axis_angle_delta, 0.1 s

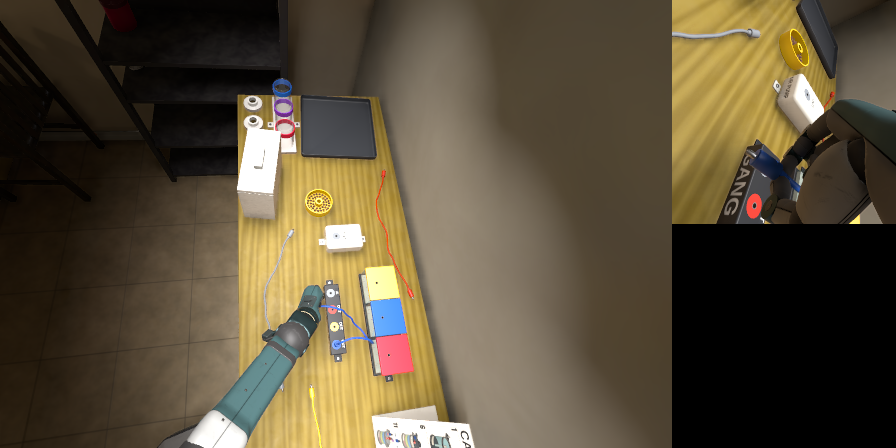R 489 -606 897, -18 -32 -93, 88 -47 -1, 0, tips 18 36 106, 19 53 107, 6 45 63. Base. Camera 385 -480 1818, 32 -26 -91, -35 -93 14

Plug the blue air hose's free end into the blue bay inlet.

position: -1.8 -2.7 2.7; rotation: -0.61 0.48 0.63 9.6; gripper: 0.0; thumb: 0.1 0.9 -0.4; index: 0.2 -0.9 -0.5; middle: 0.0 0.0 0.0
base: 0.0 0.0 0.0
